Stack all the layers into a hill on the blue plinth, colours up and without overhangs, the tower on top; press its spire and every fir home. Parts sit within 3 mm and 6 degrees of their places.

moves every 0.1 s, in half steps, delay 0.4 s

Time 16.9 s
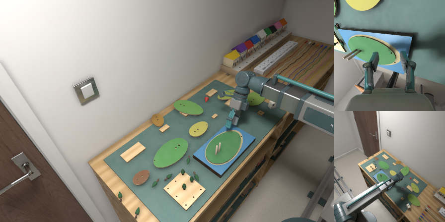C544 R569698431477592467567539563054e598644430

B500551499
B500558499
B499563500
B499566500
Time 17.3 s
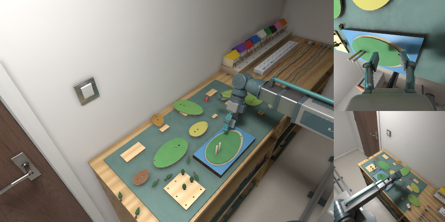C544 R561698424477592467567539563054e590644423

B500566499
B500564499
B499560499
B499553500
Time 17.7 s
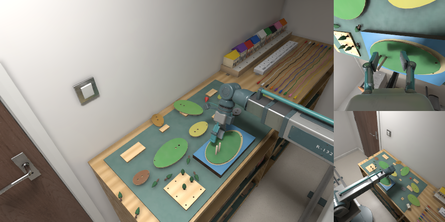C544 R545698408477592467567539563054e576644410

B500544500
B500534500
B500523499
B500510500
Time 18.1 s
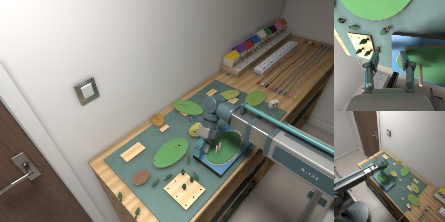C544 R524698388477592468567539563054e552644387

hold
hold
hold
hold
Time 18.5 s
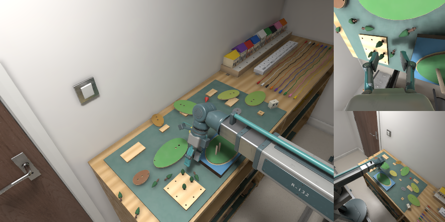C544 R516698381477592468567539563054e544644380

hold
hold
R473488504513498491500
R442478510527496479500
